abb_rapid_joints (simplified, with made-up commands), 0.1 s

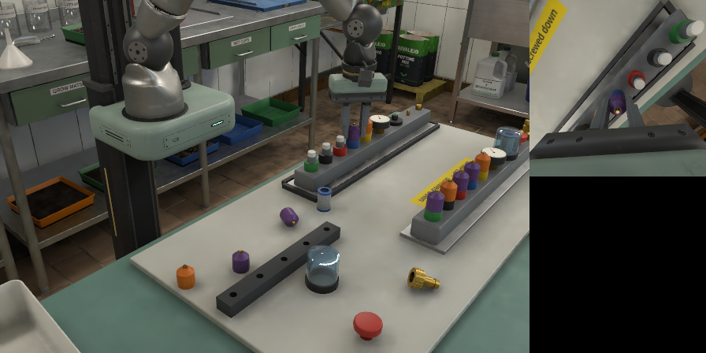R joints -27 30 -11 103 8 47 56, 525 160 92, 0 0 -100, -69 -72 0, 26. Torso joints 530. Camera 1079 -722 542, -59 65 -48, 74 68 0
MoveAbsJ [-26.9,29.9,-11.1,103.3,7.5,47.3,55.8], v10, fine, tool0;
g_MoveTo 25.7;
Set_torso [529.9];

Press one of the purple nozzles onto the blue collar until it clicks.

MoveAbsJ [-26.9,30.0,-11.1,103.2,7.5,47.5,55.8], v10, fine, tool0;
g_MoveTo 0.0;
